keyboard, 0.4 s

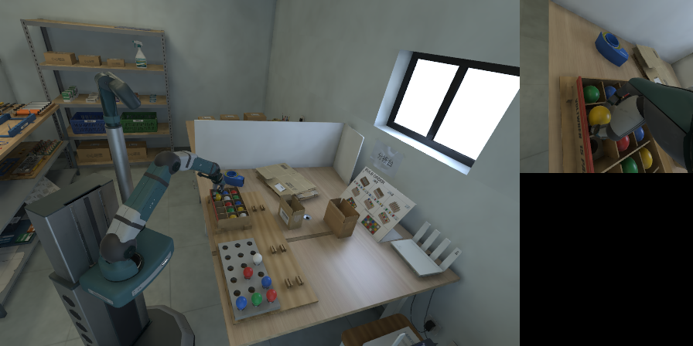R -166 901 1221, -10 98 -15, 45 18 87, 25, tips 16 20 124, 15 74 125, 7 44 64. Base. Camera 1761, 5 51 86, 100 -10 0

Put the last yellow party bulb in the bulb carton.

> f9 x15 thumb 0 -4 1 index 0 3 0 middle 0 0 -1
